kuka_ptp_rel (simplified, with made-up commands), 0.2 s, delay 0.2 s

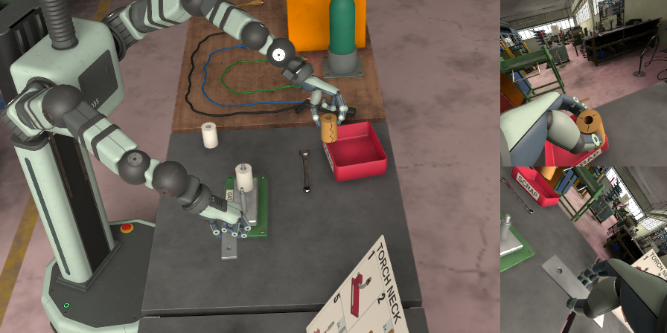R joints 130 20 -8 58 -26 -39 -24, 663 -327 139, 0 1 -100, 91 41 1, 26, tips 12 19 105, 20 57 106, 6 58 105, -8 36 47. L joints 121 4 42 53 35 -14 17, 742 70 168, 27 -49 -83, -87 -49 0, 33, tips 13 -14 104, 20 -60 105, 5 -60 105, -9 -36 47. Torso joints 640. Base. Camera 1237 -1260 1247, -36 67 -65, 91 41 -8

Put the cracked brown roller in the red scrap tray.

R: PTP_REL {A1 0.05, A2 0.01, A3 -0.03, A4 0.07, A5 -0.01, A6 0.03, A7 -0.02}
R: GRIP(11.7)
L: PTP_REL {A1 -5.26, A2 0.12, A3 -2.19, A4 -6.84, A5 -3.09, A6 -1.71, A7 -1.23}
L: GRIP(17.8)
